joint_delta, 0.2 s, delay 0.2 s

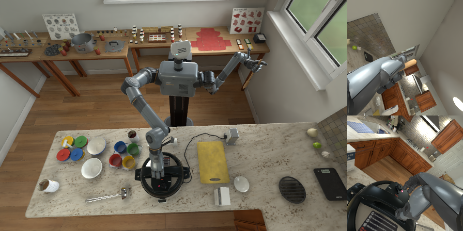R joints 119 40 -108 73 100 -52 50, 734 -35 367, 2 0 -100, 99 14 2, 57, tips 17 10 124, 27 84 124, 6 84 125, -16 84 121. L joints -22 14 131 124 129 -87 74, 12 539 480, 85 -40 35, -43 -90 0, 0, tips 57 -99 77, 25 -46 57, 6 -44 53, -14 -42 47. Torso joints 773. Base. Camera 922 71 1272, -51 -7 -86, -11 99 -1

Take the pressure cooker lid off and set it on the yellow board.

R500498501497501499498501t500500500m500500500r500501500 L500500500501500500500500i500499499m500497499r500499499 B500500500
